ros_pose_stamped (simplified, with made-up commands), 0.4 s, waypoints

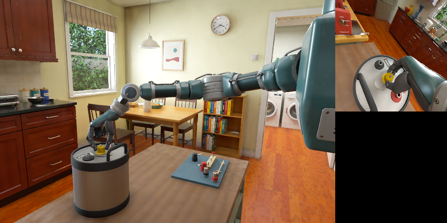R 695 -14 1036, -8 12 -99, 82 57 0, 21, tips 15 29 124, 24 65 126, 6 64 126, -9 40 60, -21 39 54. Base. Camera 147 521 1310, 46 -87 -19, -88 -47 2
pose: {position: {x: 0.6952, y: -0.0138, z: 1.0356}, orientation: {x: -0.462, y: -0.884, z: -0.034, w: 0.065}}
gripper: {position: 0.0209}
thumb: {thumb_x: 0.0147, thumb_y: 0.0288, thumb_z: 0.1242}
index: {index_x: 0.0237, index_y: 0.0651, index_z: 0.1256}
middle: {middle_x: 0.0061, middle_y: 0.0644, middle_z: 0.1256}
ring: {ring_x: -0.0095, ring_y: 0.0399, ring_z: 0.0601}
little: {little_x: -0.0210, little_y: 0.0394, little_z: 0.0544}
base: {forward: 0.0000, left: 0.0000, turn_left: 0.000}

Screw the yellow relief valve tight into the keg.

pose: {position: {x: 0.6945, y: -0.0132, z: 1.0363}, orientation: {x: -0.714, y: -0.696, z: -0.053, w: 0.053}}
gripper: {position: 0.0057}
thumb: {thumb_x: 0.0159, thumb_y: 0.0417, thumb_z: 0.1210}
index: {index_x: 0.0221, index_y: 0.0567, index_z: 0.1234}
middle: {middle_x: 0.0055, middle_y: 0.0571, middle_z: 0.1222}
ring: {ring_x: -0.0095, ring_y: 0.0409, ring_z: 0.0571}
little: {little_x: -0.0210, little_y: 0.0404, little_z: 0.0524}
base: {forward: 0.0000, left: -0.0001, turn_left: 0.000}
